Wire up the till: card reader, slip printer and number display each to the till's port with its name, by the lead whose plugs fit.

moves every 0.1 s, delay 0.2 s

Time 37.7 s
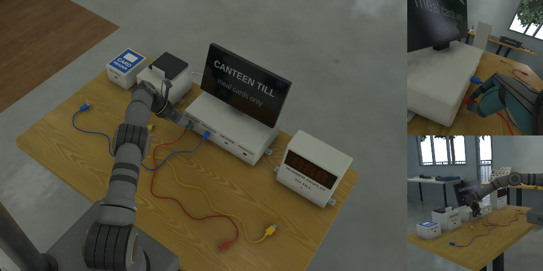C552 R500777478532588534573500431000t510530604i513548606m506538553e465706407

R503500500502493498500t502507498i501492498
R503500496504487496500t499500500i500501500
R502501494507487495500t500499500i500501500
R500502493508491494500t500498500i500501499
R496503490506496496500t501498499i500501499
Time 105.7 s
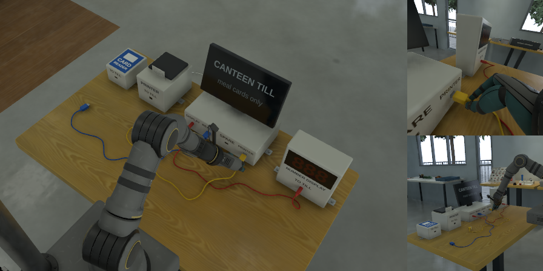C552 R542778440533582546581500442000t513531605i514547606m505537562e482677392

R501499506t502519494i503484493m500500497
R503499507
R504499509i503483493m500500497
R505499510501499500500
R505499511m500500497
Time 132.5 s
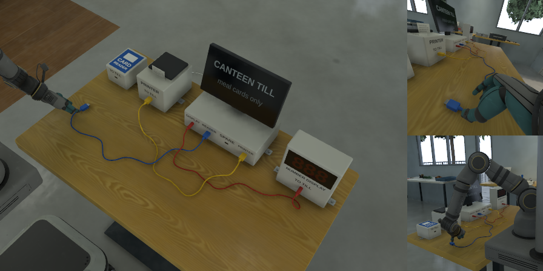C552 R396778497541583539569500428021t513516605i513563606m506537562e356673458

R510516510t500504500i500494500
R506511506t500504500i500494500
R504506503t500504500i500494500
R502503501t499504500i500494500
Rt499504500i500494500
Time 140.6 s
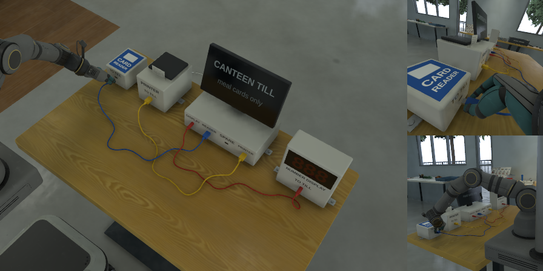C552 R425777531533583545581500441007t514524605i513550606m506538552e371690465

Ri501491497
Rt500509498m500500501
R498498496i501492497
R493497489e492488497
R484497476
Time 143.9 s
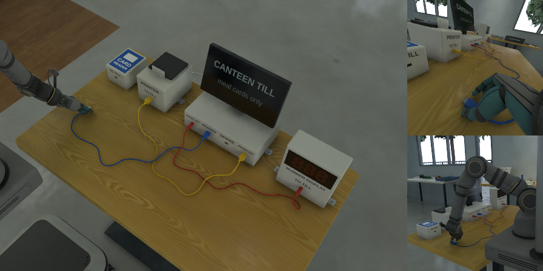C552 R404785502532583545582500442022t513515605i513562605m505537558e359677461

hold
hold
R499493496t500497500i500503500
R495485492500501500500t500496500
R488476485500504500500i500503500
R481472479500507500500
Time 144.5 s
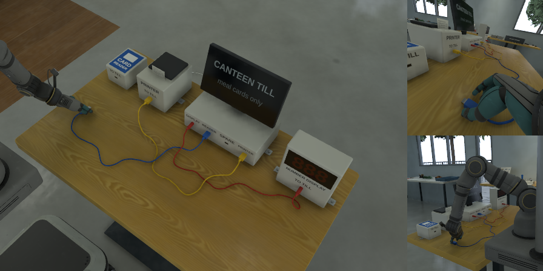C552 R404784501532583545581500442023t513515605i513564605m505537562e359676460

R478476477500511500500
R478485480500512500500
R488497489500510500500
R497506499500506500500
R504509503500503500500
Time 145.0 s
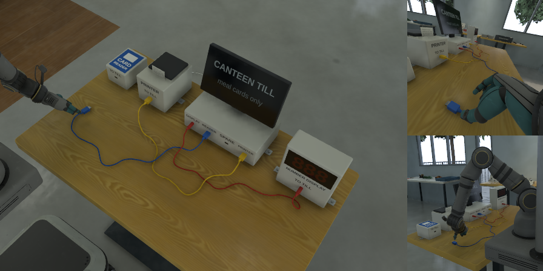C552 R396774493538583541574500432026t513513605i513566605m505537562e357668454

R504507504
R503503502
hold
hold
R504505504t500504500i500497500
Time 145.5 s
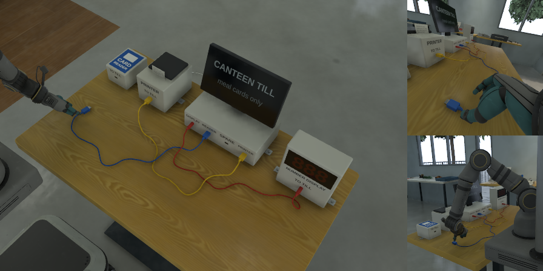C552 R397777493540583540571500430026t513513605i513566605m505537562e357670456

R508511509500501500500t500506500i500495500
R512517514t500506500
R514520516t500505500i500495500
R512519513t500505500i500495500e502520513
R510516510t500505500i500495500e501516510
R506510506t500505500i500495500e500511506
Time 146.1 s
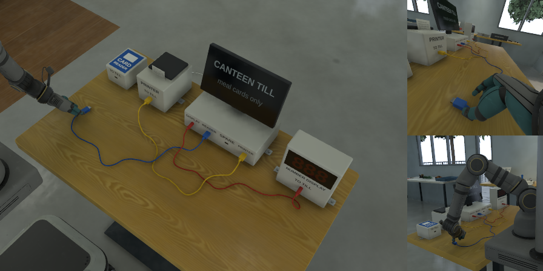C552 R400782497540583539570500429018t513518605i513561605m505537562e358676460

R504506504t500505500i500495500e501506504
Rt500505500i500495500e501503502
R502502500500501501500t499505500i500495500
hold
Rt499506498i500495498
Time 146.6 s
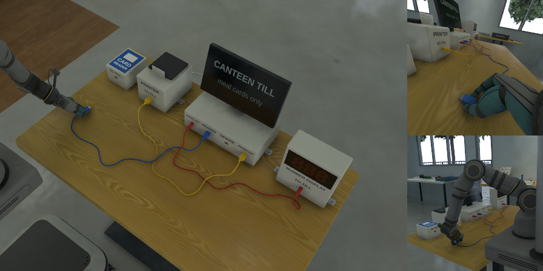C552 R402786500540583539570500429008t514525605i513554605m505537562e359680463

R501502500500500500500t500512496i502490496m500500498
Rt500516494i502486495m500500497
hold
Rm500500497
Rt500515495
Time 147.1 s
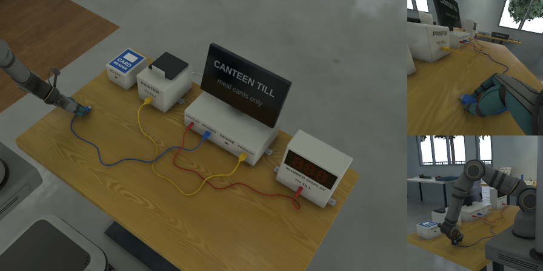C552 R402786501540583539570500429006t514526605i513552605m505537560e359680463

R501500499m500500497
R501492499
R503482501500499500500
R509472511500496500500t500513496i502488496m500500498
R518469523500493500500t500508498i501493498m500500498
R528478538501489500500t500507498i501494498m500500498
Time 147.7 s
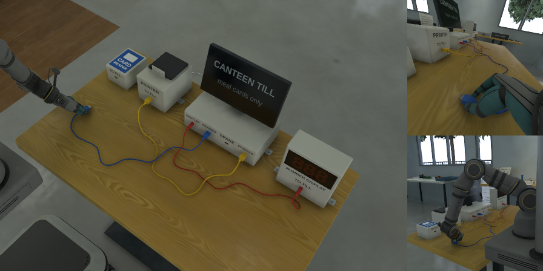C552 R403784501540583539570500429005t513527604i513552605m506537556e359678462

R535490548501487500500m500501498
R537500549501488500500t500509498i501492498
R534502545501490500500t500510497i501490497
R527503536501493500500t501511497i502489497
R520502527t501513496i502487496
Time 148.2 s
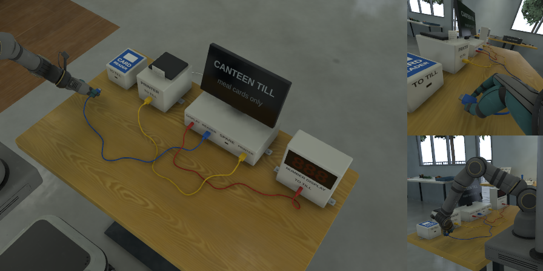C552 R413777516534583545580501439006t513526604i513553605m506538553e365679461

R513502517501498500500t501514495i502486495
R508501510t501513496i502488496
Rt500508498i501492498
Rt500506498i501493498
hold
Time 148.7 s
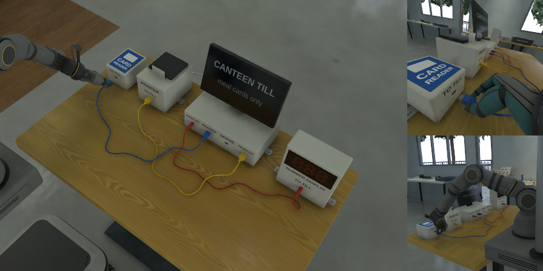C552 R421778528531582548583501445006t513527604i513552605m506538553e369686464

Ri501493498m500500501
hold
hold
R502499501499502500500
R504499503498503500500
R506499504498504500500
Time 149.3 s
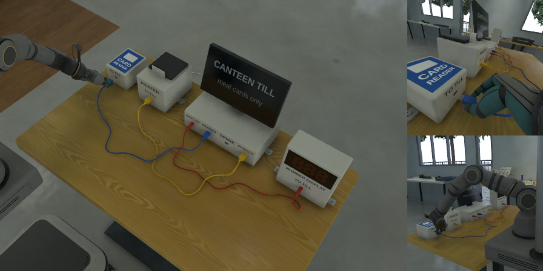C552 R422778528531582548583501445007t513526604i513552605m506538554e369686464

R506499505
R506500505499502500500
R505500505
R504500504500501500500
R503499503500501500500
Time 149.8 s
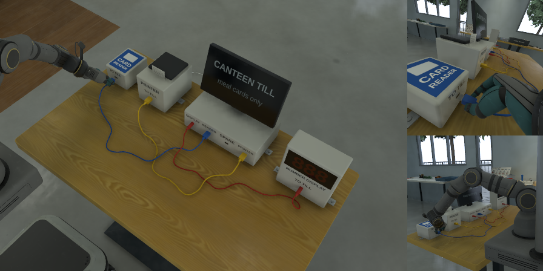C552 R424778530533583545581500441007t513526604i513552605m506538554e371689465

R502499503
R502499502500501500500t502508498
Rt503509498i501491497
Rt504510498i502489497m500500499
R501500501t504512497i502488496
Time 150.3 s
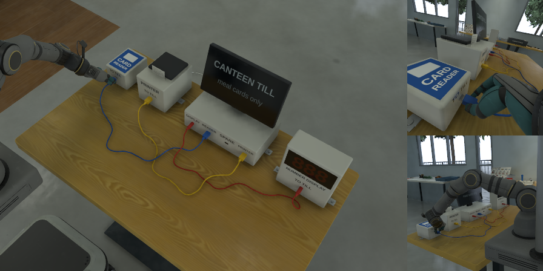C552 R425778531533584544580499440006t512527604i513553605m506538554e371691465

Rt503514496i502487496
Rt503515495i502486495
R501500502500501500500t504518493i503482493
R502499503499503501500t505528487i505473487
R502499504498506502500t506532484i507469483
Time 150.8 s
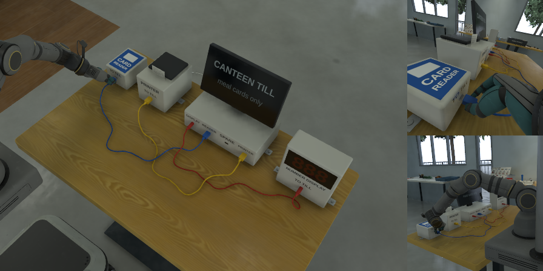C552 R425778531534584544580499440006t512527604i513552605m506538553e371691465

R503499505498507502500i507468482
R503500506499507501500t507531484
R504500507500506500500
R504500507501506500500
R504500507501505500500
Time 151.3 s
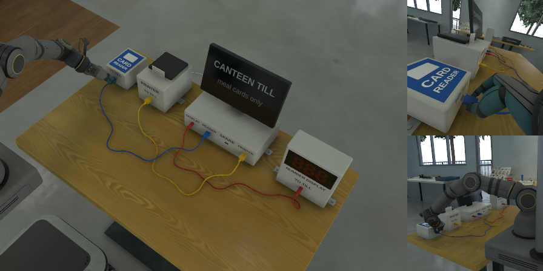C552 R425777532535585539575499434004t511529604i513552605m506538553e372695466

R504500507501505500500
hold
Rt511530485i507468483
hold
hold
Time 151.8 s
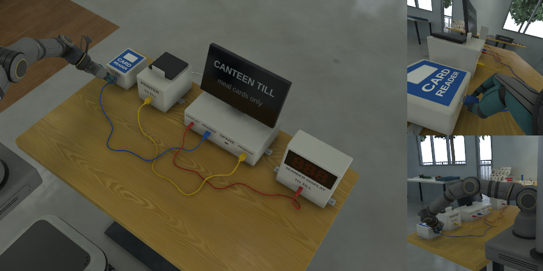C552 R425777533538585536569500428003t508529603i513553605m506538553e372700468

R503501500502490498500t507516494i503482493
R503501496503482497500t499500500i500499500
R501501494503481497500t500499500i500501500e493468493
R499502493503488499500t500498500i500501500e492478495
R496502490i500502500
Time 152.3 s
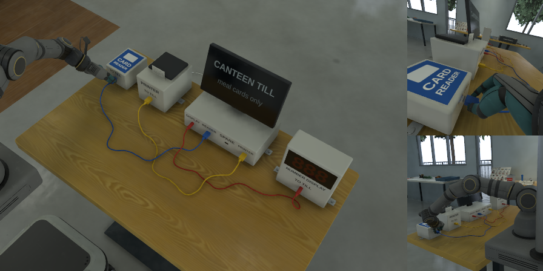C552 R425777533537584541575499434005t508529603i513554605m506538553e372696467

R493503486502498500500t500498500i500502500
R493502486t502493500i500505499m500499503
R494502489t504492501i500503500m500500505
R497500494t503495501i500501500m500500505
Rt502499500m500500505
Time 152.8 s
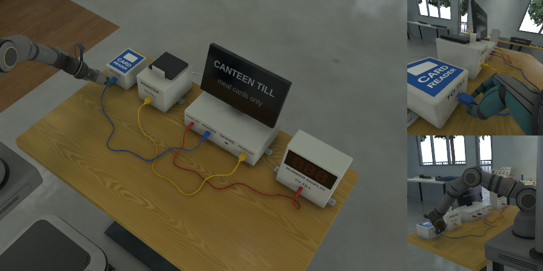C552 R423778529533582547582500443010t508525604i513557605m506538553e369688465

Rt501501500m500500502
R500500499m500500502
Rt501500500m500500502
R500499499t501497500i500503500
R499493498t501492500i500508500
R497486494m499500501
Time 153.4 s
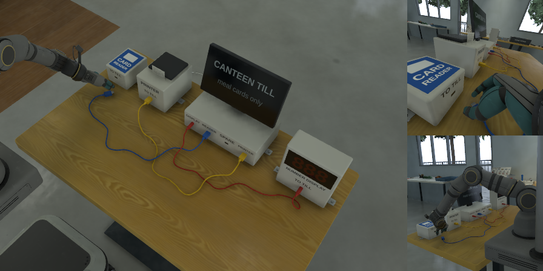C552 R422779527533582547582500443015t512520604i513558605m506537560e368687465

R490477486
R484472477
R478473468m500500501
R475478463
R476483464
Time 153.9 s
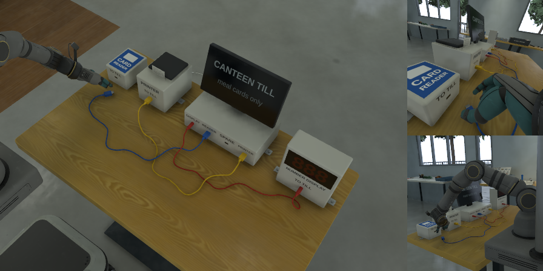C552 R419772523533582547582500443026t513513604i513566606m505537562e366680461

R479487469
R485491478
R490494485
R495497492
hold
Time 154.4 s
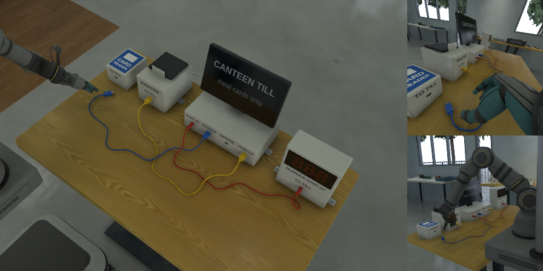C552 R410765509533582548582500443027t513513604i513566606m505537562e361667452

hold
hold
R501501501499503500500
R501502503500507500500
R500505506500512500500
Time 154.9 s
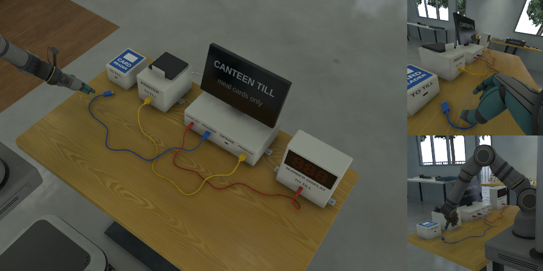C552 R408764508533582547582500443027t513513604i513566606m505537562e361666451

R499508509500517500500
R499511512500520500500
R499513514500522500500
R499513515500522500500
R500513515500522500500
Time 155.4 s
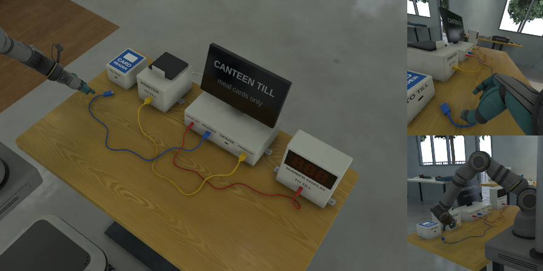C552 R408767511542582539568500426027t513513604i513566606m505537562e361672457

R502514514500520500500
R504515512500517500500
R507516510500512501500
R509515508500507500500
R508511505
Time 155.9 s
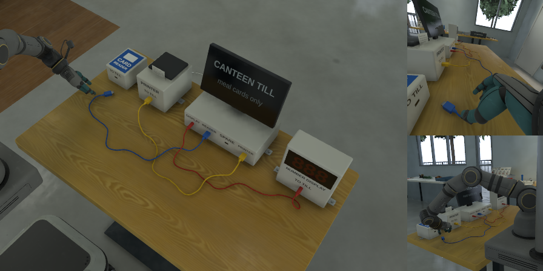C552 R409773516552582524543500410027t513513604i513566606m505537562e363687466

R506507503501501500500
hold
hold
R501500500500500500500
hold
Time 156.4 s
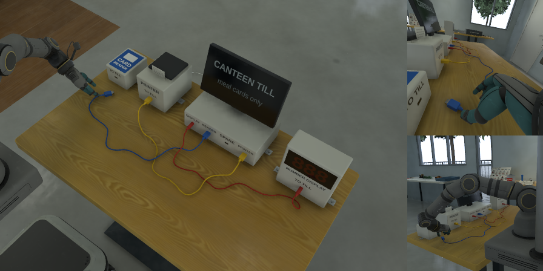C552 R412777518553582522538500408027t513513604i513566606m505537562e365695468

hold
R506504502500501500500t500503500i500497500
R511510504t500505500i500495500
R516517506500502500500t500505500i500495500
R518520508500502500500t500504500i500494500
R516519507500502500500t500504500i500494500
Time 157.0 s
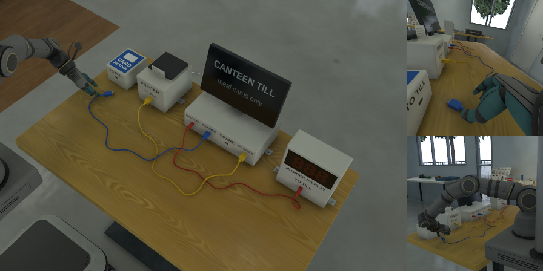C552 R413778519553582521538500407024t513515604i513564606m505537562e366698469

R513516505i500494500
R509511502t500504500i500494500
R505506501i500494500
Rt499504500i500494500
R501502500t499504500i500493500
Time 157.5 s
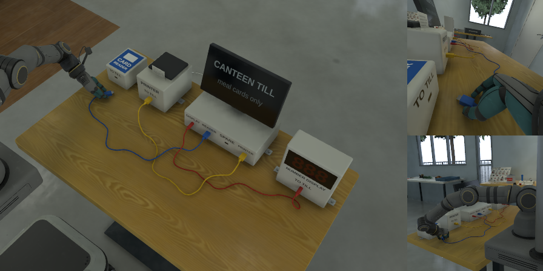C552 R419786522554582520535500406014t513520604i513556606m505537562e369710470

Rt500504500i501493499
Rt500504500i501492499
Rt500503499i501493498
Rt500509497i501489496m500500498
Rt501514495i503484493m500500497
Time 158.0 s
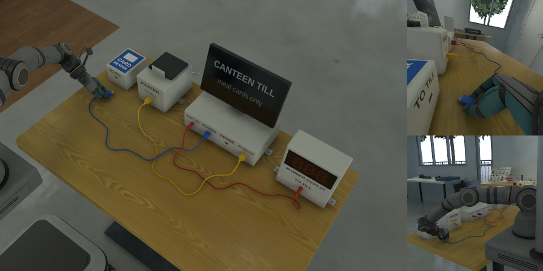C552 R420786522554582520535500406008t513524605i513551606m505537562e369711470

Rt501515495i503484493
Rt501515496i503485494m500500497
R501500500m500500497
R501492500500499500500
R501483500500497500500
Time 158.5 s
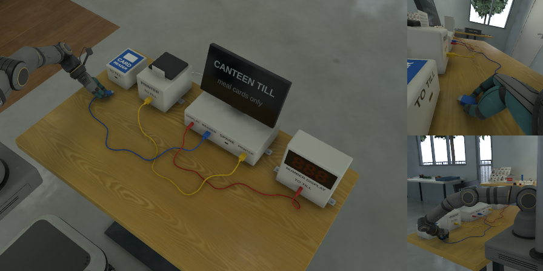C552 R420786522554582520535500407007t514524604i515549606m505537559e369711470

R501475500500491500500t501513496i500487495m500500498
R501473499500485500500t502508498i499491497m500500498e495453493
R500480499500480500500t502507499i499493498m500500498e492454492
R500489499500477500500m500500498
R501496499500477500500
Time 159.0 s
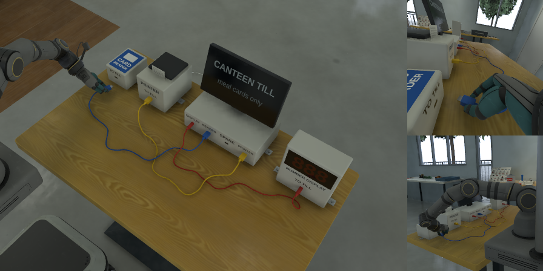C552 R420779522551582527546500411007t513524604i514549606m505537556e368701469

R501499499500477500500
R502500501500479500500t500508498i501492498
R503500503500481500500
R506501506500486500500
R508500509500490500500t500507498
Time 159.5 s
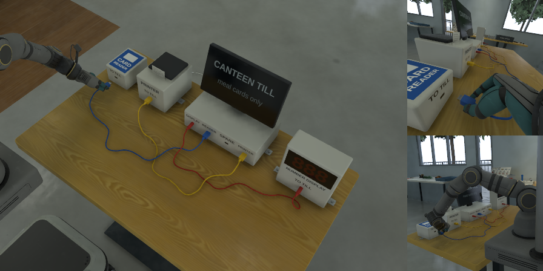C552 R420777523540582542573500432008t514524605i513550606m505537554e366687465

R508501509
R506500507
R503500504501499500500
hold
hold
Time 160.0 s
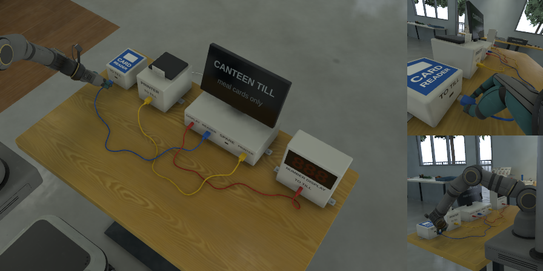C552 R422778527535582546580500440008t514523605i513550606m505537554e367687465

hold
R503499502499499500500
R505499505498497500500
R507499507498497500500
R507498507498497500500
R506499506
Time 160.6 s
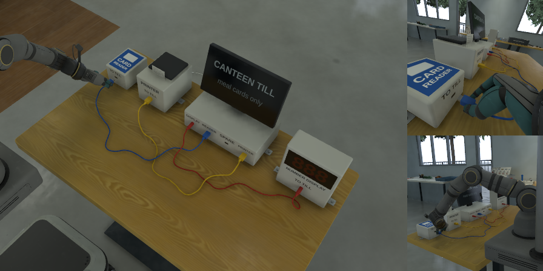C552 R423777528534582546581499442008t514523605i513550606m505537554e367687465

R504499505
R503500504500501500500
R503499504
Rt500508498
R502500503501501500500t502510497i502490496
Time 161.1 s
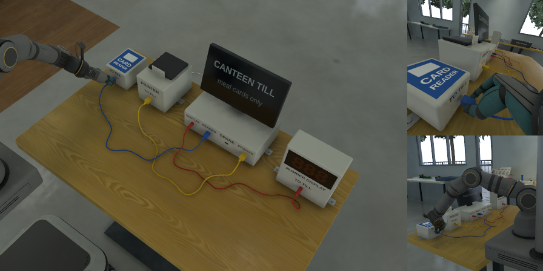C552 R425777530533583546583498444008t513523604i513550606m505537554e369689465

R502500502t502511497i502488496m500501499
Rt503512497i502487495
Rt503514496i502486495
Rt504515496i503484494
hold
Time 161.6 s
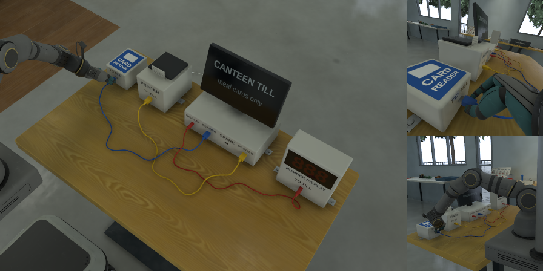C552 R425777531533582546582499443007t512524604i513550606m505538553e369690466

R502500501500501500500t504518494i503481492
R502500502500503499500t505528488i505472485
R501500504501504499500t506532485i504467480
R501499506501505499500t507531485i499466479
R502500506501506500500t510531485i504466479
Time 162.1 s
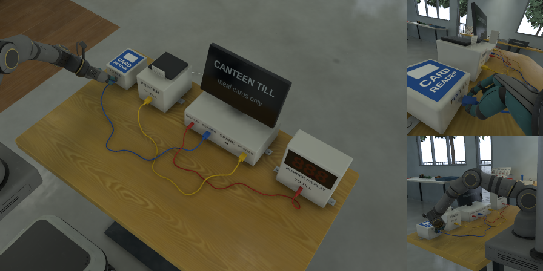C552 R425777531535582545581498441005t510527603i519549606m505538553e369690466

R503500506501506500500t512531485i506467480
R503501507500505500500
R503501507500504500500
R503501507500504500500t515531485
hold
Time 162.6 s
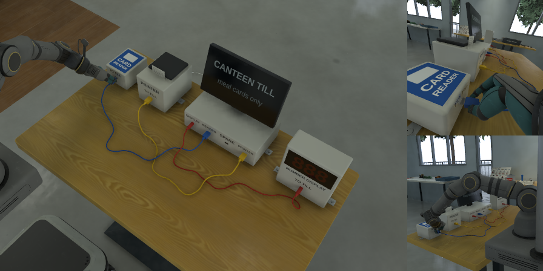C552 R426777532539582542575498434004t506527603i514550606m505538553e370694467

hold
Rt510530486i507466479
hold
hold
hold
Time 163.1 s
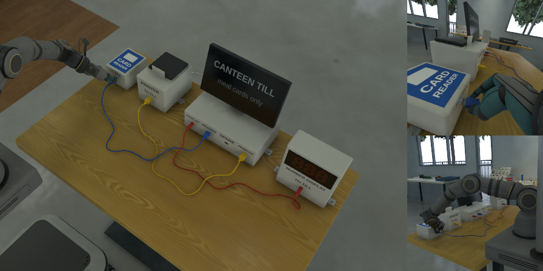C552 R426777532540582540573498432004t504528602i513550606m505538553e370696467

hold
R501501503501498500500t514529487i507466480
R501501501501495500500
R500501499500493500500
R500501497500493501500
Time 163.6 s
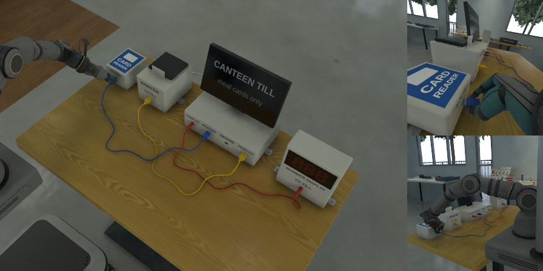C552 R426777532540582541574498432003t503528602i513549606m505538553e370696467

R499500496500493501500
R499500493500493501500
R499500493500493500500t512525490i505473486m500500499
R499500493500495500500t512518494i503481491
R500500495499497500500t511515496i502484494
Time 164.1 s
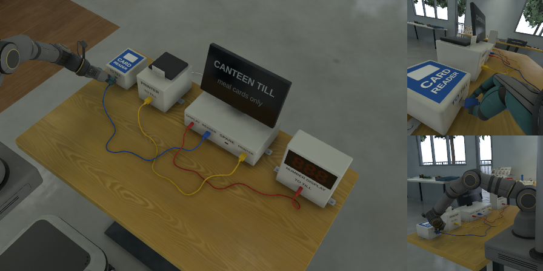C552 R425777531535582545580498441004t504527603i514548606m505538553e369691466

hold
Ri503484494
hold
Rt502517494
hold
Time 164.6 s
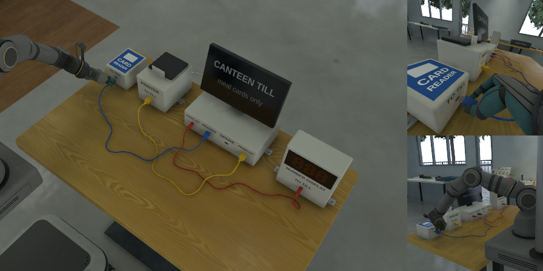C552 R425777529533583546583498444007t511524604i514549606m505538552e369689465

Rt501514496i501484494
Rt502512497i501486495
Rt502510497i500488495
Ri501489496
Rt502510498i501490497
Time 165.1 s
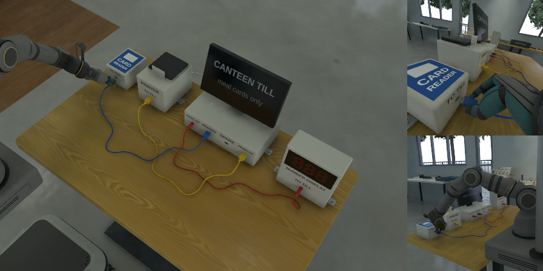C552 R425777529533583546583498444007t509524604i515549606m505538552e369689465

Rt502510498
Ri501491497
Rt501509498m500500501
R500499500t501508498
R500499500501503502500
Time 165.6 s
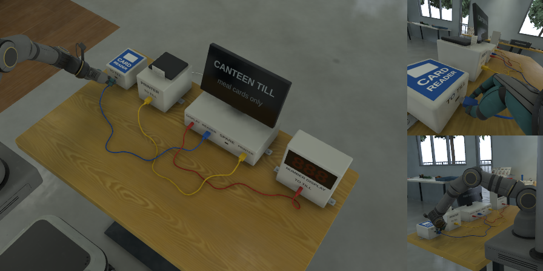C552 R425777529533583546583498444007t509524604i514549606m505538552e369689465

R499499500502505503500i501492497
R499499500502506503500
R499499500501505502500
Rm500499501
R500499500500502500500
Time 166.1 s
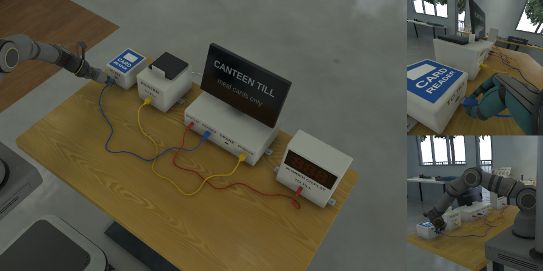C552 R425777529533583545579501439008t508524604i514549606m505538553e370689465

R500500500500501500500
hold
hold
R501499500501501502500
R501499500501502503500
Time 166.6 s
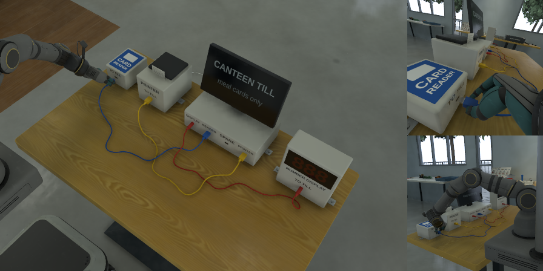C552 R425777530534583544578501437007t508524604i514549606m505537554e370690465

R502499502502503503500
R503499503502502503500
R503500503
R504500503
R503500504500501500500
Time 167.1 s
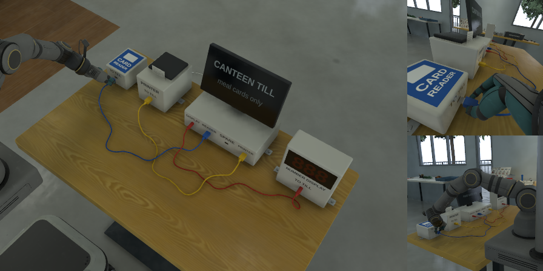C552 R425777530532583545576506435007t508524604i514549606m505537554e371690465

R503499504500502500500
hold
Rt502509498i501490497
R501500502t503511497i502489496m500501499
Rt503512497i502487496
